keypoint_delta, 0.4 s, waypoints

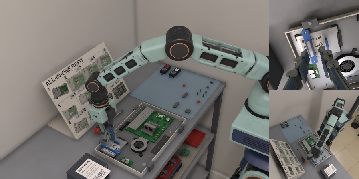R -132 1007 1003, 13 99 -9, 56 0 83, 25. Base. Camera 1077, -2 60 80, 100 3 0

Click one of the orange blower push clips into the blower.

R617488613492502507492501506
